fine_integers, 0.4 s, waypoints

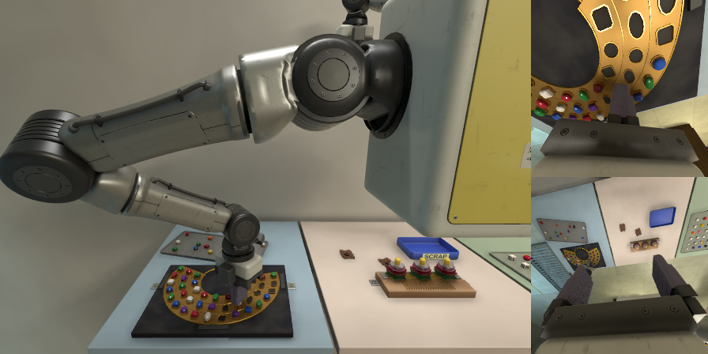R 525 46 569, 0 0 -100, 0 -100 0, 94. L 194 363 41, 1 0 -100, -60 -80 -1, 0. Camera -340 317 456, 97 -2 -25, -2 -100 1
52520,4577,56913,-31412,1,-2,9400,19407,36308,4142,-29761,9923,-82,0

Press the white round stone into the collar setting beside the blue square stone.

52529,4554,56859,-31414,0,-3,9400,19409,36309,2542,-29709,10083,-58,1
